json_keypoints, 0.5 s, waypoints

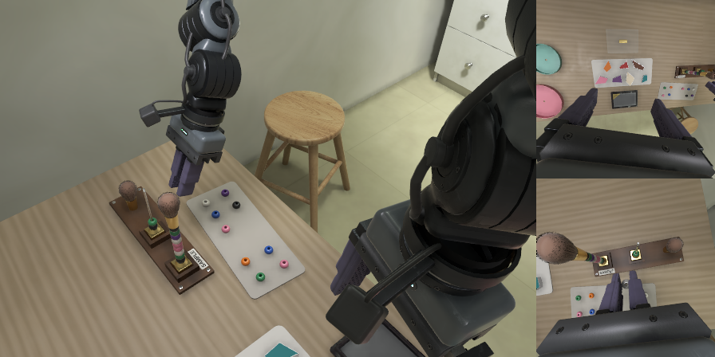R 322 -401 136, 38 -14 -91, -35 -94 0, 16. L 536 14 375, 4 -17 -98, -53 -84 12, 94. Base. Camera 753 34 759, -60 -36 -71, -52 86 0
{"right": {"points": [275.8, -384.3, 246.0, 327.8, -384.1, 136.4, 315.3, -417.8, 136.3]}, "left": {"points": [530.7, 34.2, 492.9, 505.4, -33.9, 381.7, 565.8, 61.7, 367.8]}, "base": [0.0, 0.0, 0.000]}

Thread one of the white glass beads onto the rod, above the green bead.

{"right": {"points": [320.2, -430.1, 272.4, 371.4, -431.2, 162.6, 359.9, -462.0, 162.5]}, "left": {"points": [530.7, 34.2, 493.0, 505.4, -33.8, 381.7, 565.8, 61.8, 367.9]}, "base": [-0.2, 0.5, 0.000]}
